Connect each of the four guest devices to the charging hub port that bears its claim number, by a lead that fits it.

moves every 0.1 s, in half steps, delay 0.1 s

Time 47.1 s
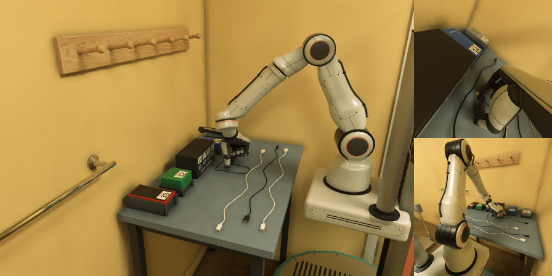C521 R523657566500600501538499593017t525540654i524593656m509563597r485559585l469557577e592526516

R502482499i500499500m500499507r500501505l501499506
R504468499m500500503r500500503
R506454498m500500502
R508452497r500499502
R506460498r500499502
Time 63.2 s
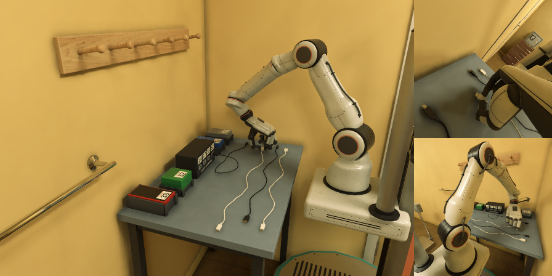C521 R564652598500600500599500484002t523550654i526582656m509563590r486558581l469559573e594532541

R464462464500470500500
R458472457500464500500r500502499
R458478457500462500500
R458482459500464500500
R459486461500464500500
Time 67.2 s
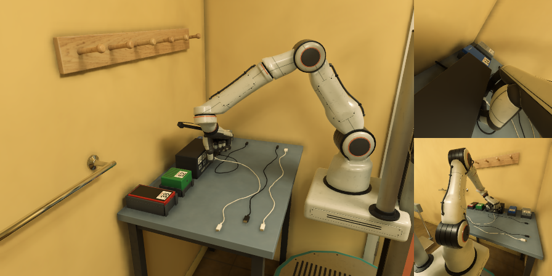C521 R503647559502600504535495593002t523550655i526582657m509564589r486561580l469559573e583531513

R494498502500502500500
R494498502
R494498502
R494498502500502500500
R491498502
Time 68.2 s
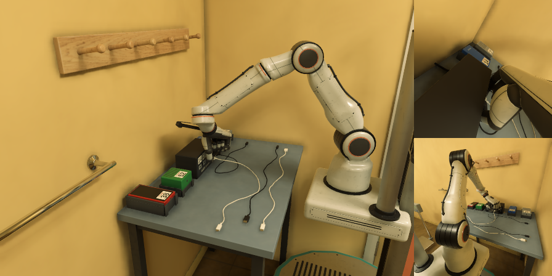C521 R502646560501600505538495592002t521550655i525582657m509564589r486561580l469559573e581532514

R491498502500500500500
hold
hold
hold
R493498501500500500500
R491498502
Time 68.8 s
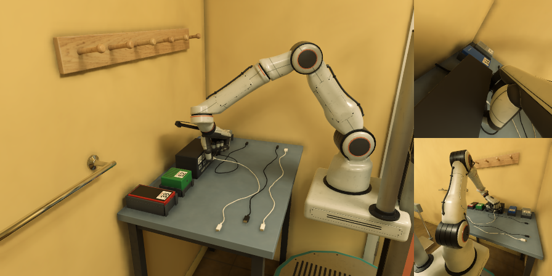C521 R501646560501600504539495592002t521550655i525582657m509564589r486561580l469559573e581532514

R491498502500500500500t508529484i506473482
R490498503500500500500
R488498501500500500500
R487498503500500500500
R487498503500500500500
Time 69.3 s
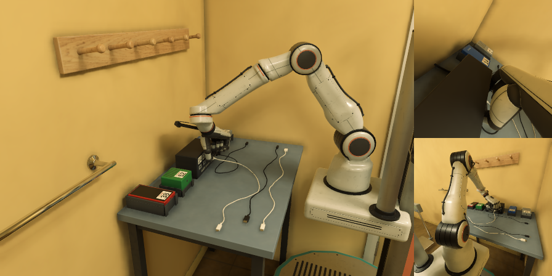C521 R501647560502600505541495591002t521551655i525583657m509564589r486561580l469559573e580533514

R485498504498500501500
R485498504498500501500
R485498504500500500500t506522488i505478487
R488498504t502508497i501492497
R491496502t501499500i500501500
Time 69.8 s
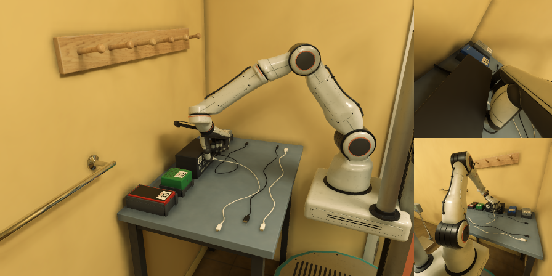C521 R501647560502600504543495590002t520551655i525583657m509564589r486561580l469559573e579533514

Rt501498500
R497498500t501497500i500502499
R500498500t500497500i500502499
Rt501495500i500505499m500499502r500499502l500499502
R504490499t502494500i499507499m500499508r500500505l500500504
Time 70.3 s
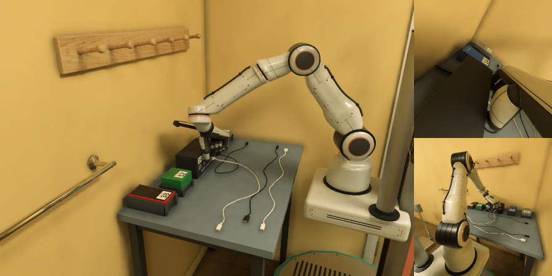C521 R500646560501600505543495590006t520548655i525586657m509564589r486561580l469559573e579533514

R509480498t503495500i499507499m500499508r500498505l500498504
R525472493496494501500m499500509r500497509l502496505
R542472485494492502500t502499500i500500501m499499508l501497505
R556476481494494502500i500498501m500499507r500501505l501500503
R560486479496496501500m500499504r500500503l501500502
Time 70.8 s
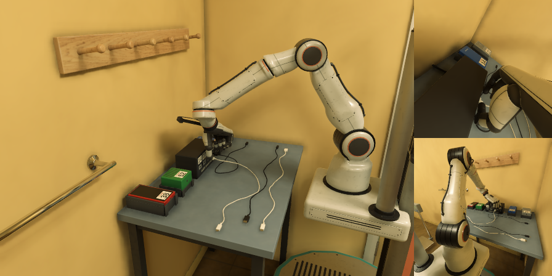C521 R505642558500600502540498592015t524542655i524594656m509563601r486557589l470555579e586529513

R549494482497498500500m500500502r500500503l501500503
R531498488
R513498494r500499502l500500502
R504498499l500500502
hold
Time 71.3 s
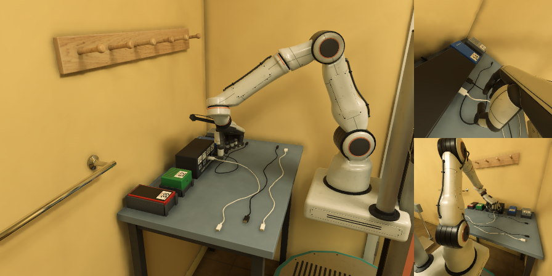C521 R515640554500600500538500593014t524542655i524592657m509562605r486558594l470555583e596524511

hold
R500496487500492500500t500502500i500497500
R498492468500482500500t501503499i501496498m500500499r500500499l500500499
R496488447500474500500t500501500i500498499m500500501l501500500
R495486432500466500500t500503499i501495498m500500499r500500498l500500499
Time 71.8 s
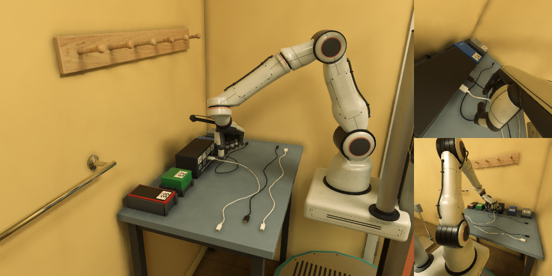C521 R515639551500600500531500595011t524544655i525590657m509562605r486557594l470555585e598523510

R495488425500462500500t500499500i500500501m500500501r499500500l500500501
R496490424498462501500t500502499i500497499m500500499r500500499l500500499
R496492427498464501500t500499501i500502501m500500501r500500501l500500501
R494494428497464500500i500501500
R493498427497462500500
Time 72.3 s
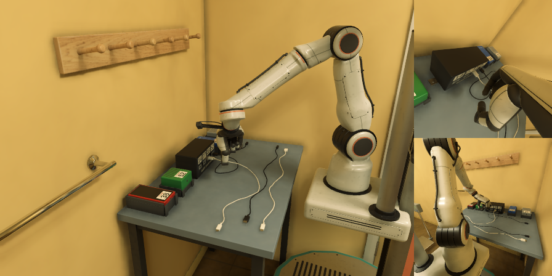C521 R513637530500600501498499600008t525545654i525588656m509561604r486557593l470555584e607520505

R493498427497462500500t500499500l501500500
R495498425498462501500
R493498427498462501500
R495500425497462500500
R495498425497462500500
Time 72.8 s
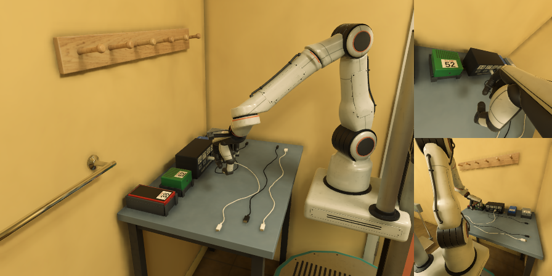C521 R511636510500600502462498593010t524544655i525589656m509561605r486557594l470555585e613519503

R495500425497460500500
R494500428497462500500
R492498428496464501500
R492498428496462501500
R493502427497462500500
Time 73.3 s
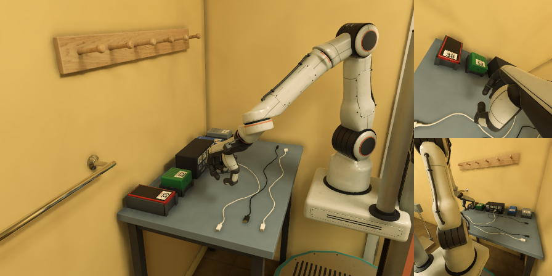C521 R509637489500600501432499573010t524544655i525589656m509561605r486557594l470555585e616518502

R495508425497462500500
R493514427497462500500
R493516429496462501500
R493522427496462501500
R493526429498464501500
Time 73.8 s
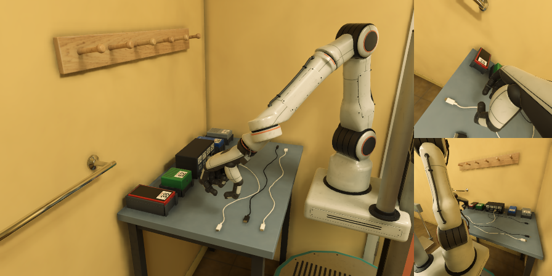C521 R507639468501600501410500543010t524544655i525589656m509561605r486557594l470555585e615518499

R494524444498472501500
R496518465496482501500
R498508484496490501500
hold
hold
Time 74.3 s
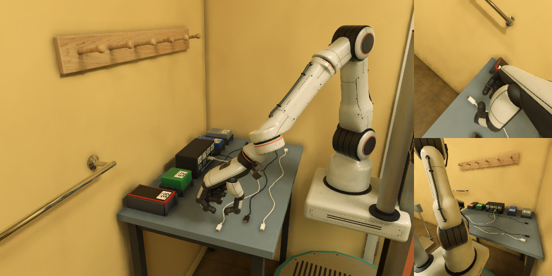C521 R506645455500600501402500522010t524544655i525589656m509561605r486557594l470555585e611520496

hold
hold
R500498503
hold
hold
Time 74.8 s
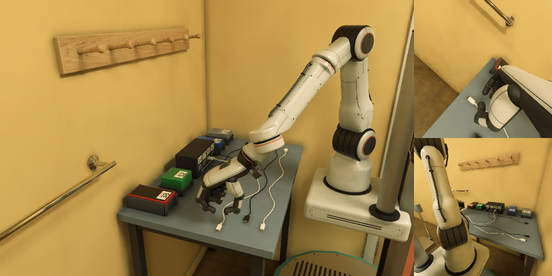C521 R506645455500600500402500522010t524544655i525589656m509561605r486557594l470555585e611520496

hold
R500508497
R499518493500502500500
R499532488
R499540486500502500500
R501538492
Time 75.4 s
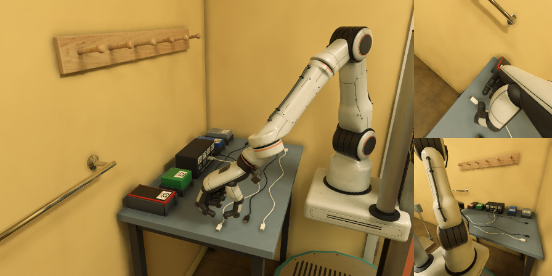C521 R506649453500600500403500523010t524544655i525589656m509561605r486557594l470555585e608521494

R502528496
R503520500
R501516502
R501506502
hold
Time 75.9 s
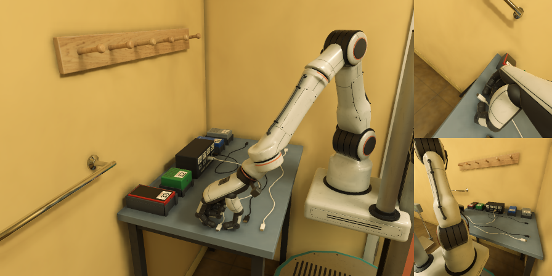C521 R506657452501600500403500523010t524544655i525589656m509561605r486557594l470555585e603523490

Ri499501501
Rt500503500i500499501
Rt500505500i500496501
Rt500505500
Rt500504500i500496501
Ri500496501
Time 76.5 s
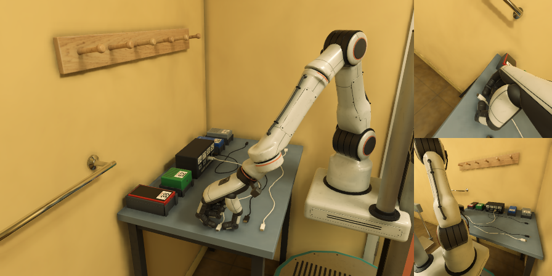C521 R506657452500600500403500523004t525548655i525586656m509561605r486557594l470555585e603523490

Rt500502500i501496501
Rt500503500i501496501
Rt500503500i500499501
Rt500504498i500496498m500501499r500500498l500500498
Rt501510495i501491495m500500496r500500496l500500496
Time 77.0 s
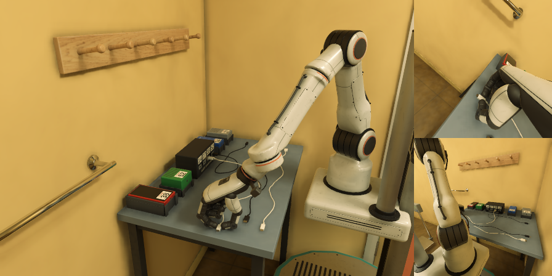C521 R505657452500600500403500523000t524551655i526581657m509561605r486557594l470555585e603523490

Rt502515492i503486492m500500495r500500496l501500496
Rm500500495r500500496l501501496
R501502502t502515493i502485493m500500495r500500496l501501496
Rm500500496r500500496
Ri502485493m500500496r500501496l500501497
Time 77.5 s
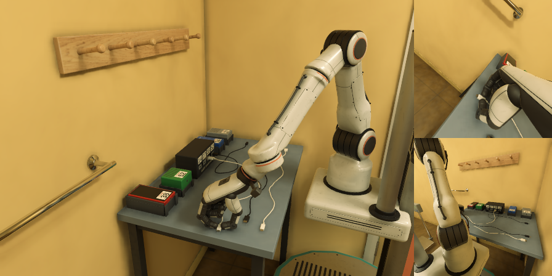C521 R506657452500600500403500523000t524552654i527581656m509562598r486557588l470556579e603523490

R502500503500502500500t503515492m500500496r500501496l500501497
R502494503m500500496r500501496l500501497
R501484502m500500496r499501496l500501497
R498464504500506500500
R495450507500514500500m500501497r499502498l500501498
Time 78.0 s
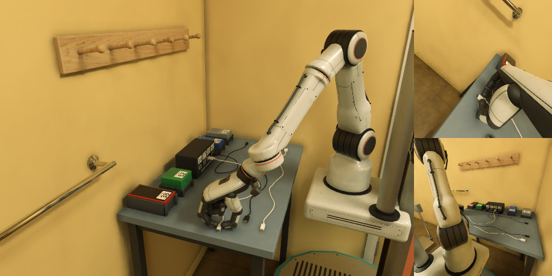C521 R506656452500600500403500524000t524552655i526580657m509562592r486558582l470558574e604522491

R490460510500524500500
R486478514500532500500
R482488516502536499500m500501499r500502499l500501500
R482488516502536499500
R485490517501536502500
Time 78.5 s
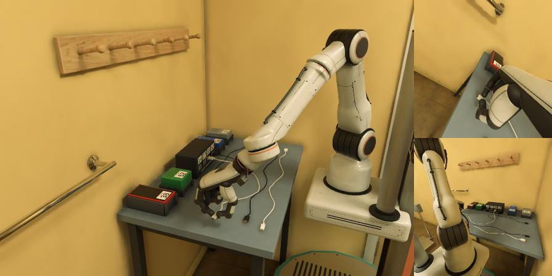C521 R502647455500600500412500547000t525552655i526580657m509563589r486560580l469559572e604522490

R485490517501536502500
R484490515502536499500
R484492515502536499500
R484492518501538502500
R485494517501536502500
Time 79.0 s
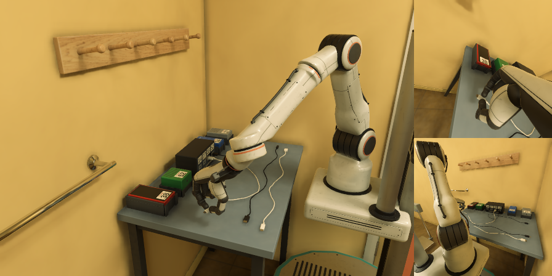C521 R497645459500600500433500574000t525552655i526580657m509564588r486561579l469560572e597526486

R484496515500534500500
R484496515502536499500
R482496516502536499500
R484498515500536500500
R485500517500536500500
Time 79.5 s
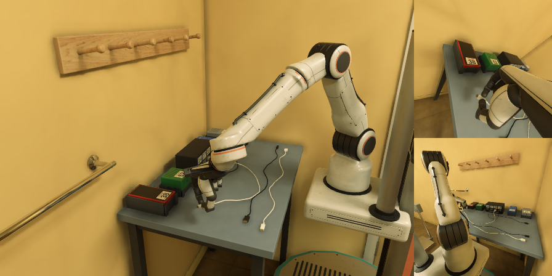C521 R492644463500600500463500593000t525552655i526580657m509564588r486561579l469560572e588532482

R485500517500536500500
R484502515500534500500
R484502515500534500500
R484504515500536500500
R484504518500536500500
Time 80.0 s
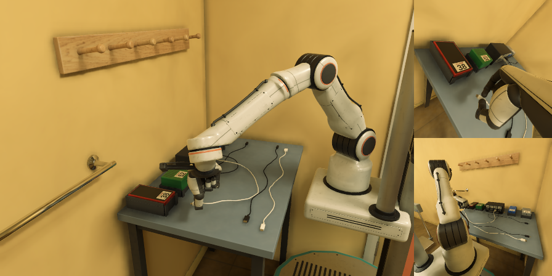C521 R488644467500600500497500600000t525552654i526581657m509564588r486561579l469560572e578539480

R484504518500536500500i503485491
R481504518500536500500
R466506522502532499500
R456508525503526500500
R459508522503516500500
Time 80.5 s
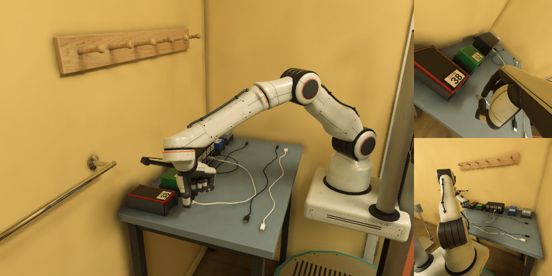C521 R481646472500600501530499595000t525552654i526581657m509564588r486561579l469560572e566551479

R470504516502506499500
R485500510
R497498502
hold
hold
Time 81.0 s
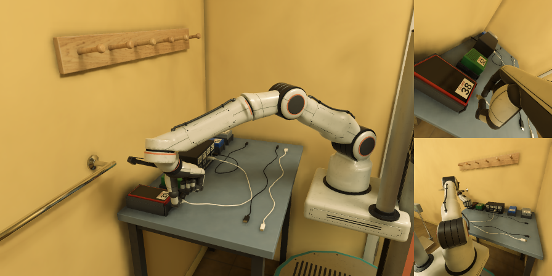C521 R474647476501600502538498593000t525552654i526581657m509564588r486561579l469560572e559560479

hold
hold
hold
R503496500t501514493i503484490
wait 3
R494496499
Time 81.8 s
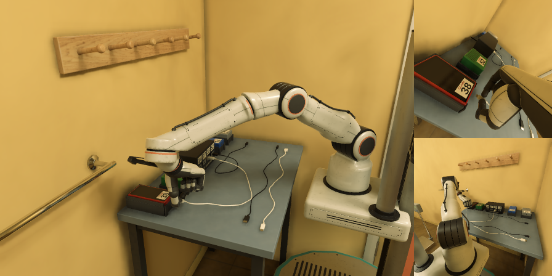C521 R474647475501600502537498593000t525552655i526580657m509564588r486561579l469560572e559560479

R486496501
R484498502
R488498504
R492498503
R495498504
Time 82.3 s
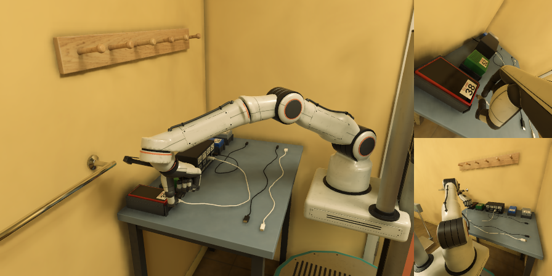C521 R471646476501600502537498593000t525552655i526580657m509564588r486561579l469560572e557564479

R495498504
R497496502500502503500
R498498504
R498498504
R498498504
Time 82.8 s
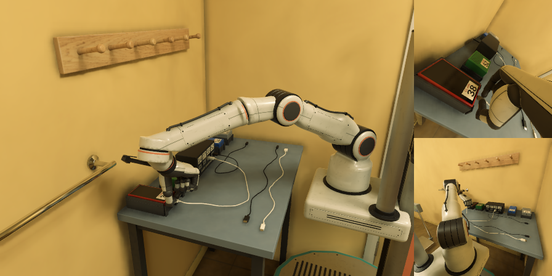C521 R469646476500600502538498592000t524552655i526580656m509564588r486561579l469560572e556565479

hold
R498498504500500500500
hold
hold
Rt503519490i504483490m500500501
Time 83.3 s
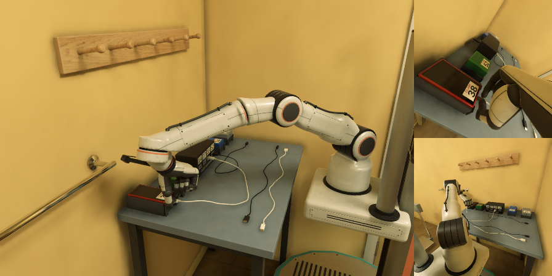C521 R469647476501600502538498592000t524551656i526579656m509564588r486561579l469560572e556566479

Rt504527483i505478486
R501498502t505530481i504482490
R501498502500502500500t505530481i503485495
R498498501
R497498502500502500500
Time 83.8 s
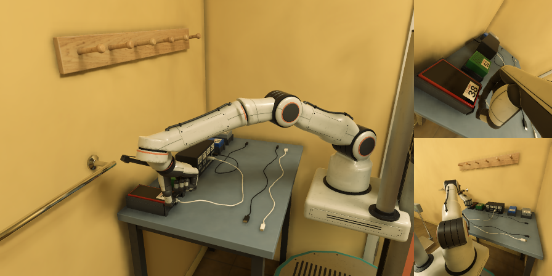C521 R468646476501600502539498592000t524552657i528570648m509563589r486561579l469560572e556566479

Rt505530480i504482490
R501498502500502500500t504530481i504480489
R501498502500502500500i504480488
hold
Rt505530480i504479487
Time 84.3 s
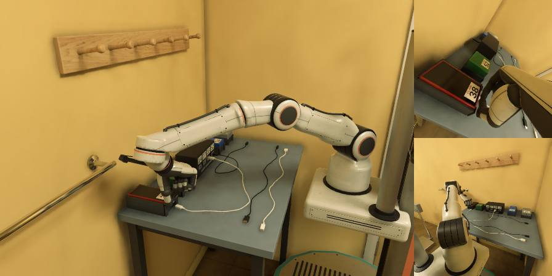C521 R468647477501600502541498591000t524556656i528571653m509564589r486561579l469560572e554569479

hold
Rt505529480i504480487m500501499l501500499
R502496499t504525484i504484490m500501496r500501497l500501497
R500496500t503520487i503488493
R500496503498502501500t502516490i502492496m500501496r500501497
R500498503t501511492i501496498m500501497r499501497l499501498
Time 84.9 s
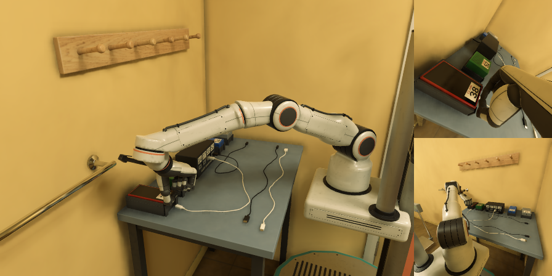C521 R467646477501600502541498591000t524555656i527571653m509565586r486561577l468561570e554569479

R500498503t501506495i501501501m500501497
R497498502t500501497i498505503m500501500r499502499l500501500
Rm500499505r500500504l502498504
R498498504t501509495i500497499m500498509r500498507l503497506
R498500504500502500500t503517490i502488493m500497508r500498507l502497506
